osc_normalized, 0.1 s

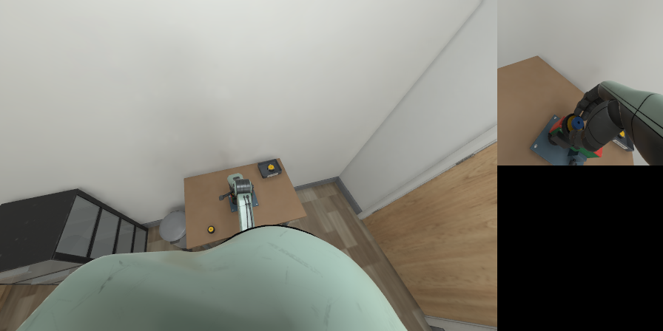R 458 296 170, -2 -2 -100, 72 69 -3, 32, tips 20 31 148, 31 81 150, 8 82 149, -13 49 79. Base. Head 26 54. Camera 96 32 1024, 53 26 -81, 44 -90 0

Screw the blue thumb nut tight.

[-0.003, 0.000, -0.004, 0.006, -0.003, 0.184, 0.44, 0.000, 0.000, 0.000, 0.000, 0.000, 0.000, 0.000, 0.000, 0.000, 0.000, 0.000, 0.000, 0.000, 0.000, 0.000, 0.000, 0.000]
